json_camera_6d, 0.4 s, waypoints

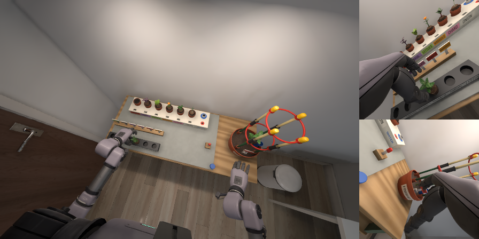R 333 311 686, 55 22 81, 12 -97 19, 96, tips 15 -12 123, 26 105 124, 5 106 125, -16 106 122, -40 102 103. L -313 126 793, 0 40 92, -24 89 -38, 58, tips 15 -10 125, 24 -83 126, 5 -83 126, -14 -83 122, -36 -83 110. Base. Camera 924, 0 -40 -92
{"right": {"position": [0.333, 0.311, 0.686], "rotation": [-0.827, 0.008, 0.562, 0.119, -0.975, 0.189], "gripper": 0.096, "thumb": [0.015, -0.012, 0.123], "index": [0.026, 0.105, 0.124], "middle": [0.005, 0.106, 0.125], "ring": [-0.016, 0.106, 0.122], "little": [-0.040, 0.102, 0.103]}, "left": {"position": [-0.313, 0.126, 0.793], "rotation": [0.971, 0.219, -0.095, -0.239, 0.892, -0.383], "gripper": 0.058, "thumb": [0.015, -0.010, 0.125], "index": [0.024, -0.083, 0.126], "middle": [0.005, -0.083, 0.126], "ring": [-0.014, -0.083, 0.122], "little": [-0.036, -0.083, 0.110]}, "base": [0.000, 0.000, 0.000]}

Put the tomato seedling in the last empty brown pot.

{"right": {"position": [0.333, 0.311, 0.685], "rotation": [-0.827, 0.008, 0.563, 0.119, -0.975, 0.189], "gripper": 0.096, "thumb": [0.015, -0.012, 0.123], "index": [0.026, 0.105, 0.124], "middle": [0.005, 0.106, 0.125], "ring": [-0.016, 0.106, 0.122], "little": [-0.040, 0.102, 0.103]}, "left": {"position": [-0.314, 0.137, 0.819], "rotation": [0.970, 0.222, -0.095, -0.241, 0.891, -0.384], "gripper": 0.058, "thumb": [0.015, -0.012, 0.125], "index": [0.024, -0.084, 0.125], "middle": [0.005, -0.082, 0.126], "ring": [-0.014, -0.082, 0.122], "little": [-0.036, -0.083, 0.110]}, "base": [0.000, 0.000, 0.000]}
